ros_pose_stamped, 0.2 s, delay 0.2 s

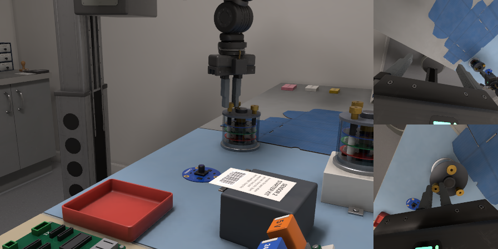R 461 -354 942, 0 0 -100, 82 57 0, 18. L 626 90 1248, 0 0 -100, 0 -100 0, 110. Base. Camera 515 -1281 1130, -17 95 -26, 98 18 1
right_pose: {position: {x: 0.4607, y: -0.3545, z: 0.9420}, orientation: {x: -0.464, y: -0.886, z: 0.000, w: 0.002}}
right_gripper: {position: 0.0178}
left_pose: {position: {x: 0.6264, y: 0.0902, z: 1.2483}, orientation: {x: -1.000, y: 0.000, z: 0.001, w: 0.000}}
left_gripper: {position: 0.1100}
base: {forward: 0.0000, left: 0.0000, turn_left: 0.000}

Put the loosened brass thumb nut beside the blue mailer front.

right_pose: {position: {x: 0.4742, y: -0.3571, z: 0.9633}, orientation: {x: -0.588, y: -0.809, z: -0.001, w: 0.002}}
right_gripper: {position: 0.0129}
left_pose: {position: {x: 0.6262, y: 0.0905, z: 1.2483}, orientation: {x: -1.000, y: 0.000, z: 0.001, w: 0.000}}
